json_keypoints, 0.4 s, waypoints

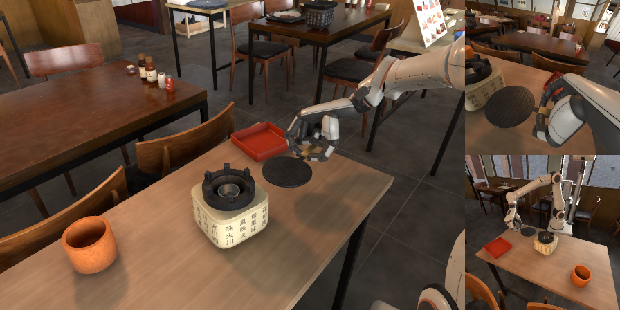R 449 -310 69, 7 43 -90, 98 -20 -1, 5, tips 26 46 155, 30 82 157, 9 64 89, -14 62 79, -31 60 72. Camera 217 389 585, 46 -68 -57, -84 -54 -3
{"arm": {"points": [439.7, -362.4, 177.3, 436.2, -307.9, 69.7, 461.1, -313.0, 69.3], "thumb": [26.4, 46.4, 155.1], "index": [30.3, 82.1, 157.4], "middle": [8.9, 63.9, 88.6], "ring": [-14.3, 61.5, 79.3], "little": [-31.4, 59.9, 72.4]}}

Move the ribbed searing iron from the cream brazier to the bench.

{"arm": {"points": [440.1, -363.2, 119.8, 439.7, -308.6, 12.5, 459.3, -312.7, 12.2], "thumb": [30.3, 67.3, 144.1], "index": [29.5, 63.6, 146.0], "middle": [9.0, 64.0, 88.5], "ring": [-14.4, 61.7, 79.0], "little": [-30.8, 59.9, 72.6]}}
